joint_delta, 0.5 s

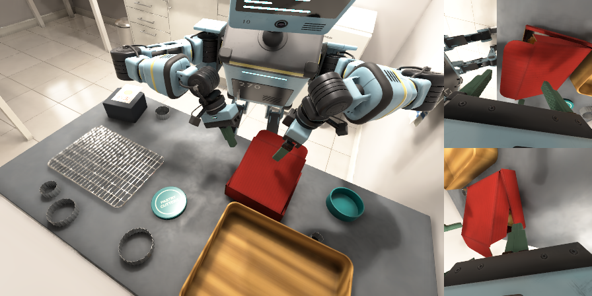R joints 132 41 -83 118 94 -65 -85, 493 -51 104, 20 51 -84, -22 -81 -55, 0. L joints 150 31 -96 92 -55 91 136, 502 102 161, -18 -20 -96, 95 -30 -12, 104. Torso joints 247. Base. Camera 982 3 628, -65 -12 -75, -24 97 6

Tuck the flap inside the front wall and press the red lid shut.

R477450484463478509516500 L485482495511490473522500 B500500500
